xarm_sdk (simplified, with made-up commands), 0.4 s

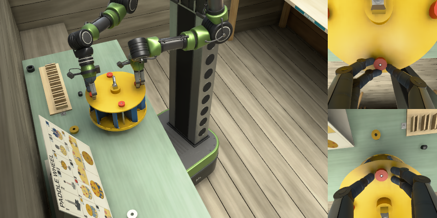R 491 21 189, 0 -1 -100, -32 -95 1, 35, tips 0 -26 145, 12 26 146, -12 26 146. L 296 88 187, -1 0 -100, -43 -90 1, 15, tips 0 16 144, 12 -25 147, -12 -7 143. Base. Camera 978 1082 1230, -45 -54 -71, -77 64 -1
right.set_servo_cartesian([490.6, 20.8, 189.3, 179.2, -0.2, -18.8])
right.set_gripper_position(236)
right.move_thumb(0.0, -26.1, 145.1)
right.move_index(11.5, 26.2, 146.2)
right.move_middle(-11.5, 25.9, 146.2)
left.set_servo_cartesian([296.0, 88.0, 187.5, 179.7, 0.4, -25.7])
left.set_gripper_position(103)
left.move_thumb(0.0, 16.1, 143.6)
left.move_index(11.5, -25.1, 146.9)
left.move_middle(-11.5, -7.3, 143.2)
base.move(0.0, 0.0, 0.0)

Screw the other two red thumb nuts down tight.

right.set_servo_cartesian([491.4, 20.8, 189.1, 179.8, 0.1, 36.9])
right.set_gripper_position(215)
right.move_thumb(0.0, -25.8, 145.9)
right.move_index(11.5, 21.4, 146.5)
right.move_middle(-11.5, 20.5, 146.4)
left.set_servo_cartesian([301.5, 85.9, 191.5, 179.7, -0.1, -26.2])
left.set_gripper_position(301)
left.move_thumb(0.0, 29.9, 144.6)
left.move_index(11.5, -35.7, 146.0)
left.move_middle(-11.5, -31.6, 145.7)
